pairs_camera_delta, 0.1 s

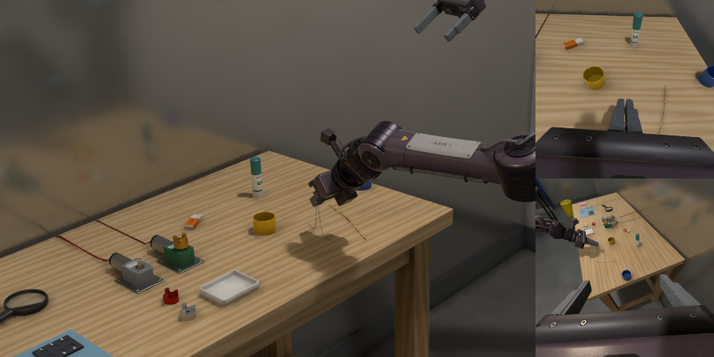R 395 -349 2117, -70 71 -11, -43 -29 85, 110. L 106 45 1899, -41 39 82, 81 -27 53, 2. Camera 1712, -6 -92 -39

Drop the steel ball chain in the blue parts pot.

R: position x=+0 y=+0 z=+0 rotation rx=+0.1 ry=+0.0 rz=+0.0 | L: position x=-2 y=-20 z=-8 rotation rx=+0.0 ry=+0.1 rz=-0.1 grip=+4
